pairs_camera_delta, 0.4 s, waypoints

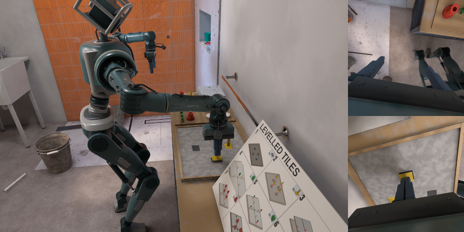R 171 143 966, 5 89 46, -100 7 -3, 1. L -140 -316 1634, 6 89 45, -5 46 -89, 110. Base. Camera 635, -5 -89 -46

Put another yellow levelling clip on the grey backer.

R: position x=-1 y=+6 z=+3 rotation rx=+0.0 ry=-0.1 rz=+0.0 grip=-1 | base forward=+0 left=+0 turn_left=+0.0
